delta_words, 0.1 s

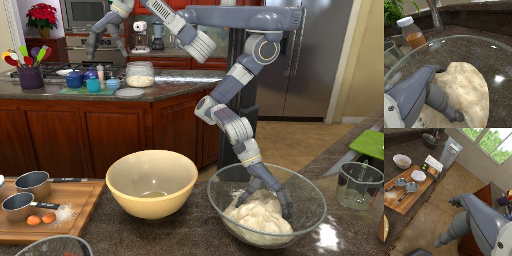R -279 150 933, 10 99 -10, -100 10 0, 96, tips 15 -12 123, 21 106 124, 4 106 125, -13 107 122, -28 104 102. L 203 515 598, -19 92 -34, -92 -5 38, 96, tips 19 17 120, 20 -111 120, 5 -112 121, -12 -118 115, -29 -116 94. Camera 1479, 1 40 92, 100 -2 0

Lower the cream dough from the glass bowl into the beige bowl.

R down 1 near 1 L left 3 down 4 near 1 tipaway 0 close 2t498474505i500518505m499510503r500503501l501501501
